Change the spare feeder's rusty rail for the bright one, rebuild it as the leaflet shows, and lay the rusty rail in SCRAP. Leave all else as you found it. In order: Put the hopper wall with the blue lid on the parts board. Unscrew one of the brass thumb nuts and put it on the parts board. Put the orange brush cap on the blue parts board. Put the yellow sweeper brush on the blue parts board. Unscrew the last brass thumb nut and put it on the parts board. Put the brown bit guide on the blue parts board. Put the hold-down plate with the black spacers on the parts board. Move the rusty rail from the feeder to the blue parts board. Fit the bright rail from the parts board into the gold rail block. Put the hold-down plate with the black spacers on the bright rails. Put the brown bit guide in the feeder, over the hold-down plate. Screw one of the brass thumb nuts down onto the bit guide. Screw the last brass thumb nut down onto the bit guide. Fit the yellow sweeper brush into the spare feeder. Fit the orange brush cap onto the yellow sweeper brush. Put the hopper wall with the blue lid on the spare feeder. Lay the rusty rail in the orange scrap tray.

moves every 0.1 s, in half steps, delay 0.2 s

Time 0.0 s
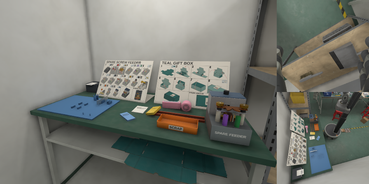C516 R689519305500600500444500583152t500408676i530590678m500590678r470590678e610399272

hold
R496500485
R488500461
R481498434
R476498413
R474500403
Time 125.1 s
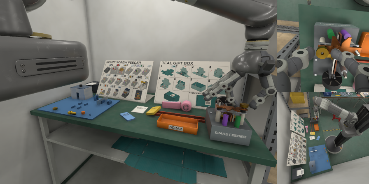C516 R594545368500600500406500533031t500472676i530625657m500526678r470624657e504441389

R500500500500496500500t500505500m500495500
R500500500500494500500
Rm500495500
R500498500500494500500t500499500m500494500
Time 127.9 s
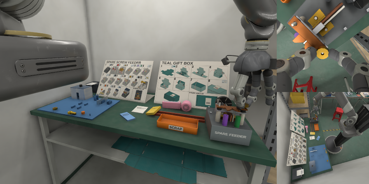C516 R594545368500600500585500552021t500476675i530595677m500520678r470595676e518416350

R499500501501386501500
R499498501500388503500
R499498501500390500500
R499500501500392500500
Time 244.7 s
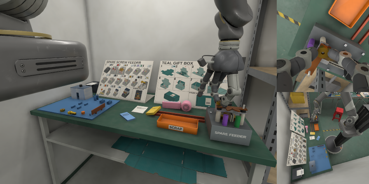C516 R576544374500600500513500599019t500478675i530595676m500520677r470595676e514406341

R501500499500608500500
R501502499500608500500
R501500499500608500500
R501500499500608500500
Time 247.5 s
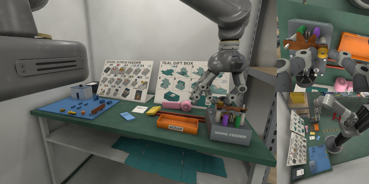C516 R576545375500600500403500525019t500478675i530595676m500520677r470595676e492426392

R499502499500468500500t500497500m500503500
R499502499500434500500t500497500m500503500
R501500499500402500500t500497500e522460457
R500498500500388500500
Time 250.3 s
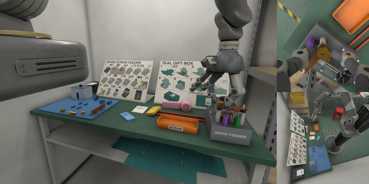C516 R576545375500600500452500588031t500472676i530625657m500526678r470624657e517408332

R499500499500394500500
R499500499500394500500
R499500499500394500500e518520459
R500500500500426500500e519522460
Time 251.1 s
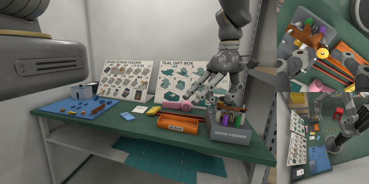C516 R576545374500600500402500479031t500472676i530625657m500526678r470624657e522413320

R500500500500506500500t500505500m500496500
R500500500500506500500
R500500500500506500500t500505500m500496500
R500500500500510500500t500500499m500496500
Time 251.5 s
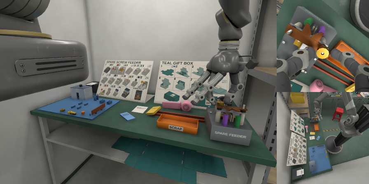C516 R576545374500600500402500482027t500474676i530625657m500524678r470624657e522413320

R499500499500516500500t500501500m500499500
R499500501500536500500t500505499i500497502m500493498r500499501
R499500501500558500500t500510497i500493506m500488495r500495504
R500500500500580500500t500512496i500493506m500484494r500491507
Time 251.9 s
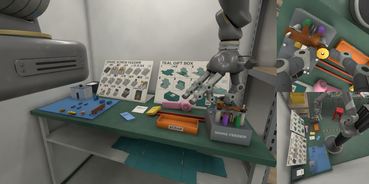C516 R576545374500600500400500490024t500475676i530625657m500522678r470624657e522412321

R500500500500596500500i500492506r500492507
R500498500500602500500t500512496i500492506m500485495r500492506
R500498500500604500500t500511496i500492506r500492506
R501500501500606500500i500492505r500492505
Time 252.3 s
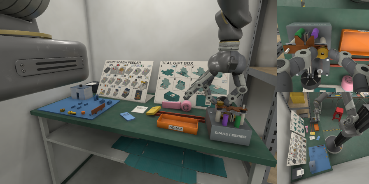C516 R576545374500600500412500547019t500478675i530618663m500520677r470617663e520410326

R501500501500608500500i500492505m500484494r500492505
R501498501500608500500i500492505r500492505
R501500501500610500500i500492505r500492505
R501500501500608500500i500492505
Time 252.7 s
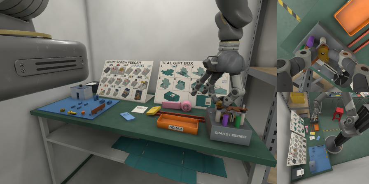C516 R576545374500600500486500599019t500478675i530607670m500520677r470607670e516408335

R503498500500608500500e488496530
R501500499500608500500
R501500499500610500500
R501500499500610500500
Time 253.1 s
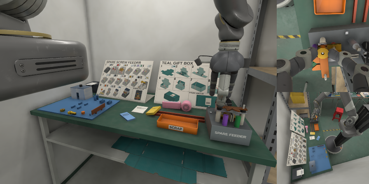C516 R576545375500600500556500583019t500478675i530599675m500520677r470600674e514407341

R501500499500608500500
R501500499500608500500
R501500499499608501500
R500500497499608501500
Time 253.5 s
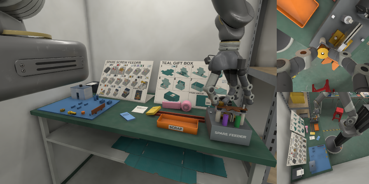C516 R576545375500600501599500512019t500478675i530598676m500520677r470600675e511406349

R500500497499610499500
R500500497499610499500e482504536
R500500497500608500500
R500500497500608500500
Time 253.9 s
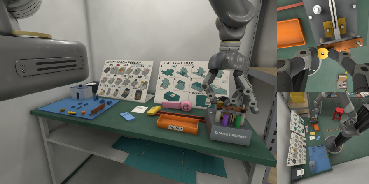C516 R576545374500600500574500433019t500477675i530598676m500519677r470600675e507407359

R499500499500610500500
R499500499497608500500
R499500499499608501500
R499500499500608500500
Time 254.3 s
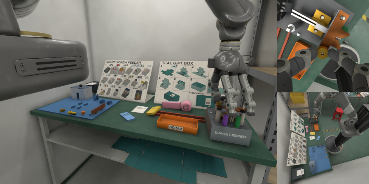C516 R576545374500600501498501400019t500477675i530598676m500519677r470600675e503410367

R499500499499608499500
R499500499499608499500e479524541
R499500499500610500500
R499500499500610500500
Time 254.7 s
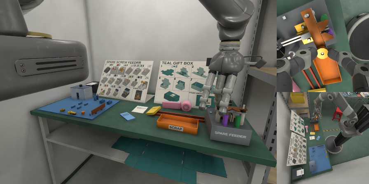C516 R576545374500600500418500443019t500477675i530598676m500519677r470600675e498416379

R500500500499606501500
R500500500499570501500
R500500500500526500500
hold
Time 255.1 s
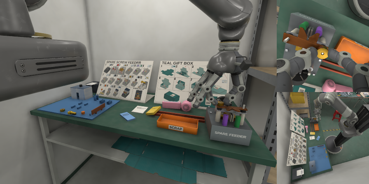C516 R576545374500600500401500514019t500477675i530598676m500519677r470600675e495422387

hold
R500500500500496500500t500507498m500491497
R499498499500492500500t500501500m500498500
R499498499500484500500t500499500m500501500
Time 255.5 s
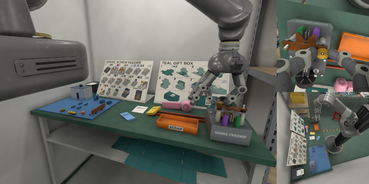C516 R576545375500600500403500525019t500477675i530598676m500519677r470600675e494423388

R500500500500468500500t500497500m500502500
R500500500500434500500t500497499m500503499
R499500499500402500500e519466460
R500500497500390500500t500498500m500502500
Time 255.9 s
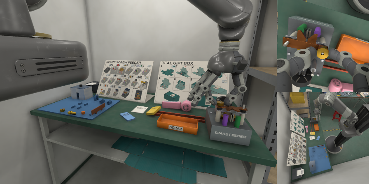C516 R576545374500600500400500504024t500475676i530598676m500522678r470600675e495420385

R501498499500388500500t500499500m500501500
R500498500500386500500i500510494m500501500r500509494
R500498500500386500500i500515491m500502500r500514491
R500500500500388500500i500515490m500502501r500515491
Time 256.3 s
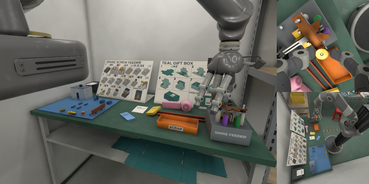C516 R576545374500600500423500436027t500473675i530598676m500524677r470600675e499415377

R500500500501388501500i500514490r500514490
R501500501501388501500t500499501i500512491r500511491e523482447
R500500500500388500500i500510492r500508493
R501498499500388500500r500505496
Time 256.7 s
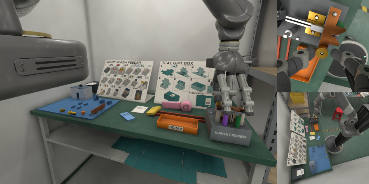C516 R576545374500600500502500400030t500473675i530613666m500526678r470615665e503410368

R500498500501388501500r500503498
R501498501501388501500i500502498
R501500501500388500500
R499500501500388500500r500500499
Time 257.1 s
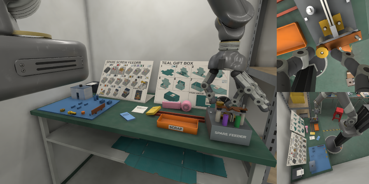C516 R576545374500600500578500438031t500472676i530623658m500526678r470624658e507407357

R499500501501388501500
R500500500501388501500r500501499
R500500500500388500500r500505496
R499500501500388500500r500505496
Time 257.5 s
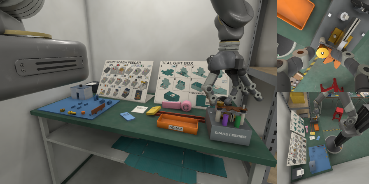C516 R576545375500600500598500520031t500472676i530624657m500526678r470622660e511406349

R499500501500388500500r500503497
R499500499500388500500
R499500499500390500500
R500500500500392500500r500503497e518510459
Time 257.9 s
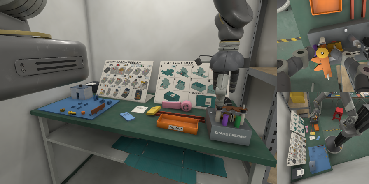C516 R576545375500600500536500593031t500472676i530624657m500526678r470624658e515407338

R500500500500392500500
R500500500500394500500
R497500500500394500500
R499500499500392500500
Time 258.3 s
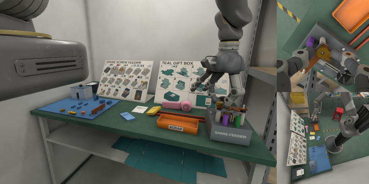C516 R576545375500600500463500593031t500472676i530624657m500526678r470622659e518408331

R499500499500394500500
R500500500500396500500e516518463
R499502501500396500500e526534439
R501500499500422500500e524538437
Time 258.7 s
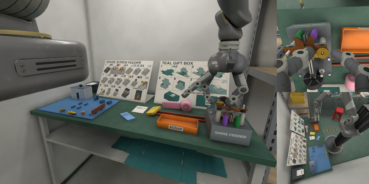C516 R576545374500600500403500525031t500472676i530624657m500526678r470622659e521412322

R503500497500464500500
hold
hold
hold
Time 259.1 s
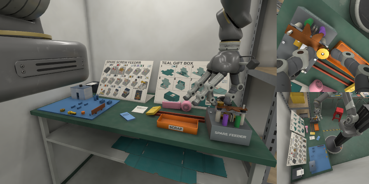C516 R576545374500600500402500479031t500472676i530624657m500526678r470622659e524417314

R499500499500504500500t500506500m500495500r500502498
R499498501500506500500
R499498501500506500500t500506500m500495500
R500500500500506500500t500501499m500495500r500503497
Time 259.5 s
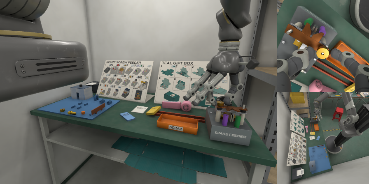C516 R576545374500600500402500481027t500474676i530624657m500524678r470622659e524416314

R499500499500510500500t500504499m500497499
R499500499500518500500t500508497i500496504m500490496r500501499
R500500500500536500500t500513496i500493506m500485494r500497503
R500500500500558500500t500514495i500493506m500483493r500493505
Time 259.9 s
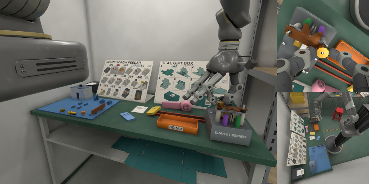C516 R576545374500600500401500486023t500475676i530624657m500521679r470621660e524416315

R500500500500580500500i500492506r500492506e489480531
R499500501500596500500i500492506r500492506
R500500500500602500500i500492506r500492505
R500498500500604500500i500492505r500492505
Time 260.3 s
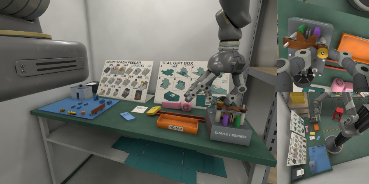C516 R576545374500600500408500538020t500477676i530616664m500520678r470614666e522413321

R500498500500604500500i500492505
R500500500500604500500i500492505r500493504
R500500500500606500500i500492505
R500498500500608500500
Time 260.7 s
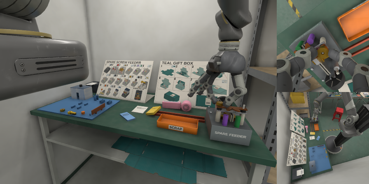C516 R576545374500600500464500593020t500477676i530606671m500520678r470606671e519410328

R501498501500608500500r500496502
R500500500500608500500
R500500500500610500500
R500498500500610500500e488496530
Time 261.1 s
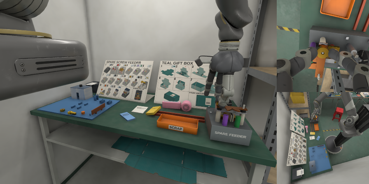C516 R576545374500600500546500589020t500477676i530600675m500520678r470600675e516407336

R501498499500608500500r500498501
R501500499500608500500
R501500499500608500500
R501498499500608500500
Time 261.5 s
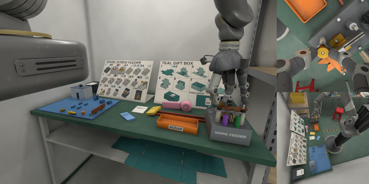C516 R576545374500600500594500535020t500477676i530599675m500520678r470598675e514407341

R501500499500610500500
R501500499499610499500
R500498497497608500500e485502536
R500500497500608500500
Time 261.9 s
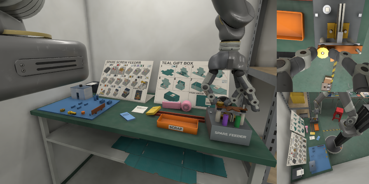C516 R576545374500600500582500443020t500477676i530599675m500520677r470597676e509406352

R500500497500608500500
R500498497500608500500
R499500499499610499500
R499500499497610500500
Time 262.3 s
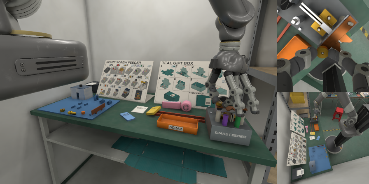C516 R576545374500600500512500401020t500477676i530599675m500520677r470597676e506408360

R499500499499608501500
R499500499500608500500e481514537
R499500499499608499500
R499500499497610500500
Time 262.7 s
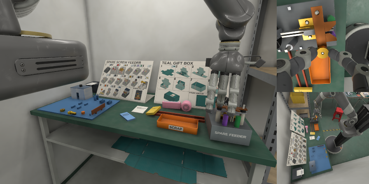C516 R576545374499600500441500419020t500477676i530599675m500520677r470597676e503410368

R499500499500610500500
R499500499500608500500e481524540
R499500499499574501500
R499498499499528501500
